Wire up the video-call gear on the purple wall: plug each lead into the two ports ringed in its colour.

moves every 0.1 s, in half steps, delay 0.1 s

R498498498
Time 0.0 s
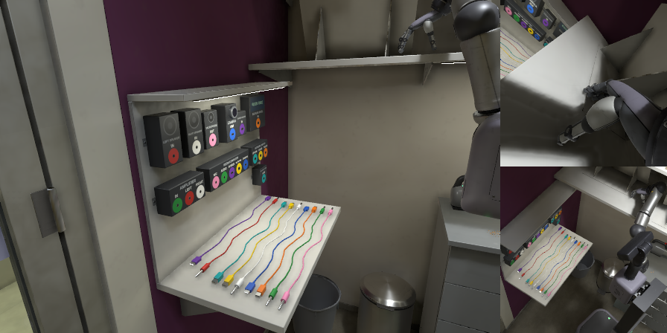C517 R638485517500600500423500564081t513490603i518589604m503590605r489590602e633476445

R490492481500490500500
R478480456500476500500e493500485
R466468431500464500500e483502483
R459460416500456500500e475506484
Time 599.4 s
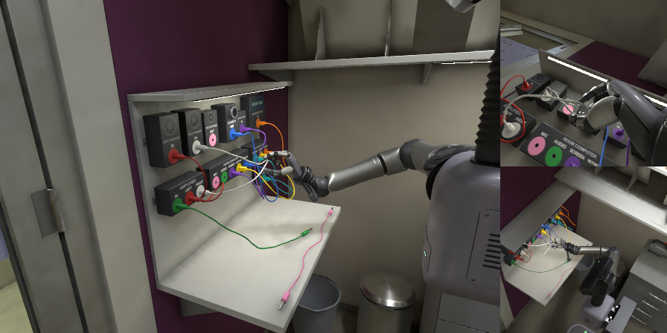C517 R508566467401500485500400500013t513521604i513557605m506536561r491534555e618561462

hold
R498498498t500503501i500498501
Rt500504500
Rt500505500
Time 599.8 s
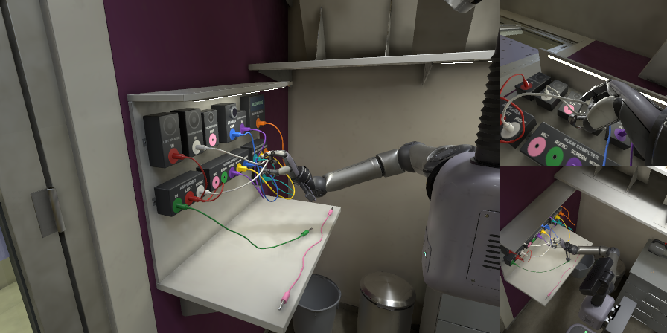C517 R506565467401500485500400500015t513520605i513559605m506536562r492534556e616563462

Rt500505500i500495500
Ri500494500
Rt500504500i500494500
Rt500505500i500494500
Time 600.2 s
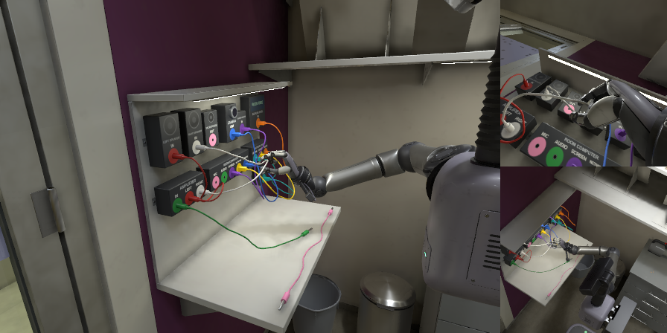C517 R506565467401500485500400500007t513525605i513553606m506536562r492534556e616563462

Ri500494500
Rt500505500i501493500
Rt500505500i501493500
Rt500505500i501493499
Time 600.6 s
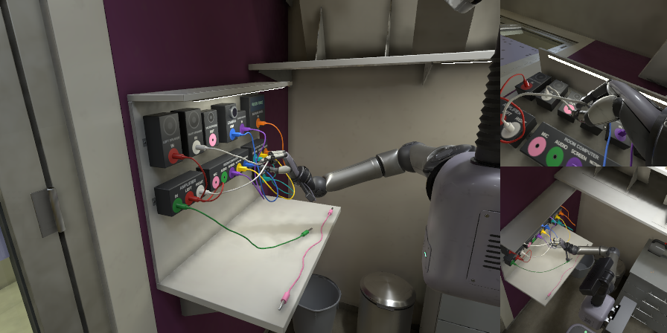C517 R506565467401500485500400500000t513531605i514547606m506536562r492534556e616563462

Rt500505500i501493498
R501500494t500505500
R506500482500506500500t500507500
R511502465500512500500t500508499i500498500
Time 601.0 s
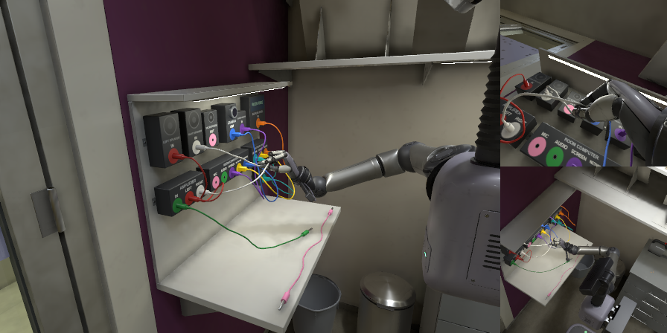C517 R506565467401500485500400500000t513533606i514542605m506536562r492534556e616563462

R514502451500520500500t500508497i501494498m500500499r500500499
R517502441500524500500t501514495i502488495m500500498r500500497
R516502435500526500500t501516494i502485494m500500497
R514502431500526500500i503485494
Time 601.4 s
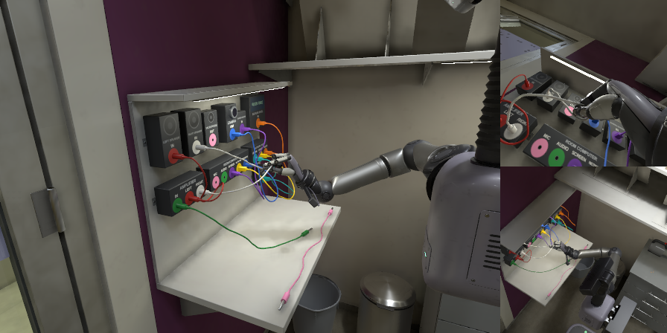C517 R509566460400500495500400501000t512535605i514543605m506536561r492534554e619562461

R510500427500526500500m500500497r500500498
R507502422500528500500r500500498
R501502418502532498500m500500497r500500498
R495504413502534498500r500500498
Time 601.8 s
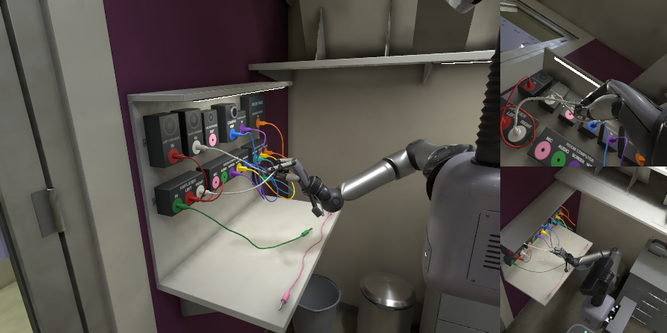C517 R510566450400500509500400501000t510535605i514542605m506537558r492534552e621562461

R487504413502534498500m500500497r500500498
R481504412500534500500r500500498
R475504414500536500500m500500498r500501498
R469504415500536500500m500501498r500501498e409584486
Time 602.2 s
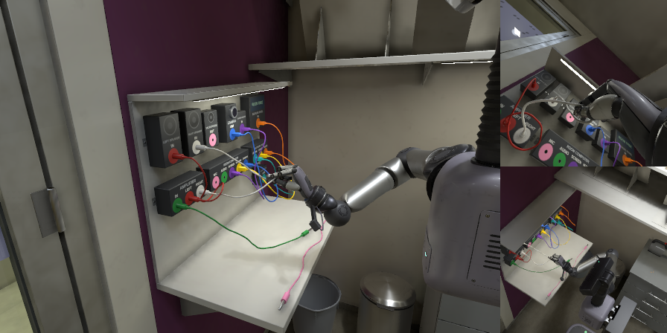C517 R509567438404500527500400500000t510535605i514541605m506537555r492534549e615567461

R463504419500536498500
R456502422500536498500r500501499
R450504426500536498500
R444504429502536498500r500501499
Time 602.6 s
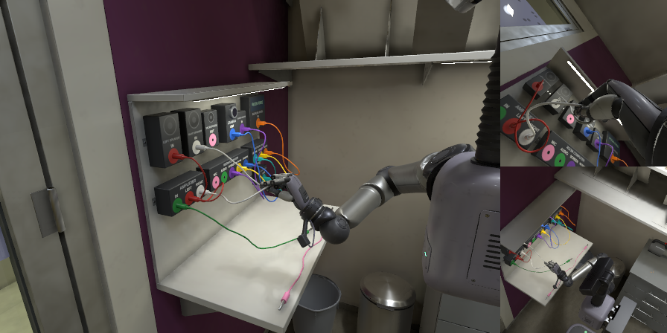C517 R503568425412500547500400501000t510535605i514541605m506538553r492535547e595583457

R439504433502536500500
R435502438502536500500e382560422
R431502444500536500500
R426502450500538500500
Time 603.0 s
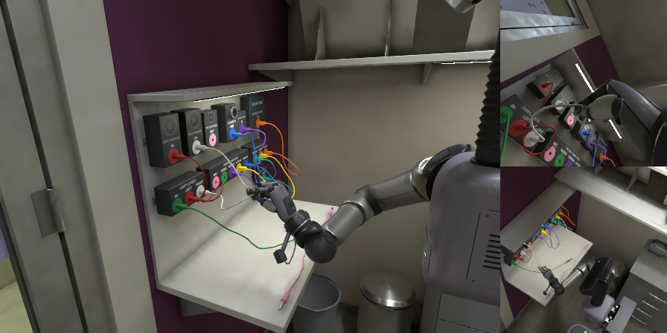C517 R495568417421500561500400500000t510535605i514541605m506538553r492536547e581591450

R424504453500538500500
R425502460500536500500i502487495
R444502471500526498500t503506498i501496498m500500502r500499502
R467500483t503488500i499513501m500499506r500499504
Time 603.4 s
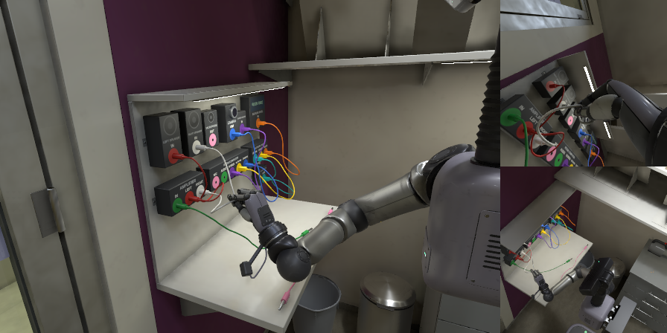C517 R484569411434500576501400500000t510535605i516541605m506538553r492536547e565596436

Rt502477500i498525501m500500507r500500506
Rt501476499i498524500r500500506
Rm500500505r500499505
hold
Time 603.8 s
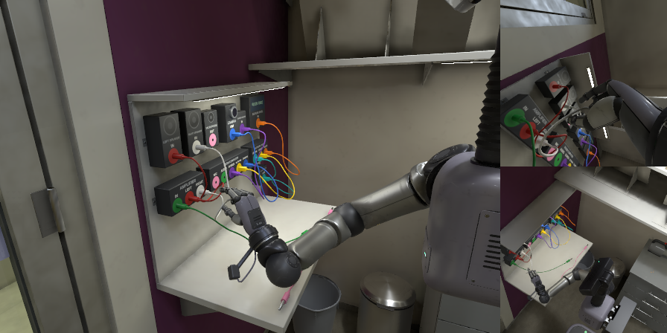C517 R481569410438500578500400500023t512515605i513564606m506537560r492535553e560596431

hold
hold
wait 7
R507500491
R513500483
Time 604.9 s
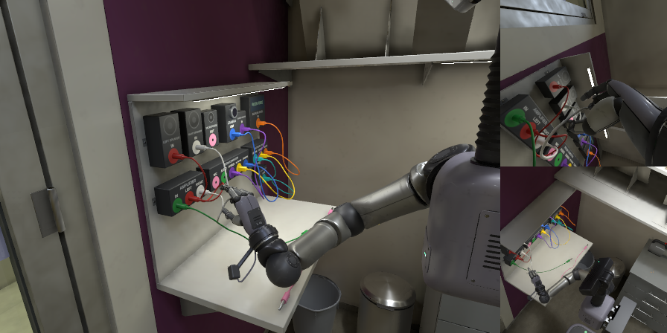C517 R481569410438500578500400500030t512510604i513568605m506537563r492534555e560596431

R520500474
R525498468e503512488
R527498464e501514484
R529498462
